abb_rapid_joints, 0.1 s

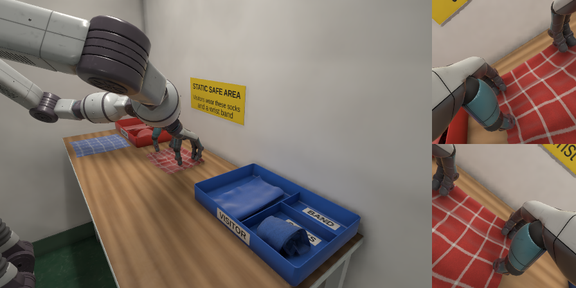R joints 82 36 -109 90 36 -45 76, 734 -116 32, 0 0 -100, 99 13 0, 59, tips 21 18 153, 30 98 154, 6 98 154. L joints 41 26 -51 92 14 -72 51, 715 79 34, 0 0 -100, -100 -4 0, 60, tips 21 -18 154, 30 -98 154, 6 -98 154. Torso joints 570. Base. Camera 262 -967 477, 56 75 -36, 80 -59 1
T_ROB_R: MoveAbsJ [81.7,36.2,-109.2,89.8,35.7,-45.4,76.5], vmax, fine, tool0;
T_ROB_R: g_MoveTo 59.5;
T_ROB_R: Set_thumb [21.2,18.1,153.3];
T_ROB_R: Set_index [30.3,97.9,154.1];
T_ROB_R: Set_middle [6.0,98.0,154.5];
T_ROB_L: MoveAbsJ [41.3,26.0,-50.6,92.5,14.3,-72.1,51.2], vmax, fine, tool0;
T_ROB_L: g_MoveTo 60.1;
T_ROB_L: Set_thumb [21.5,-17.6,153.6];
T_ROB_L: Set_index [29.7,-98.5,154.4];
T_ROB_L: Set_middle [5.7,-97.7,154.4];
Set_torso [569.7];
Set_base [0.0,0.0,0.0];

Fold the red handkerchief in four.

T_ROB_R: MoveAbsJ [81.3,35.9,-109.4,89.2,35.0,-44.9,77.1], vmax, fine, tool0;
T_ROB_R: g_MoveTo 59.4;
T_ROB_R: Set_thumb [21.1,17.8,153.3];
T_ROB_R: Set_middle [6.1,98.5,154.3];
T_ROB_L: MoveAbsJ [41.0,26.0,-50.8,92.0,13.9,-71.3,51.4], vmax, fine, tool0;
T_ROB_L: g_MoveTo 60.3;
T_ROB_L: Set_thumb [21.7,-17.3,153.5];
T_ROB_L: Set_index [29.7,-99.2,154.8];
T_ROB_L: Set_middle [5.7,-97.6,154.2];
Set_base [-0.1,-0.1,0.0];
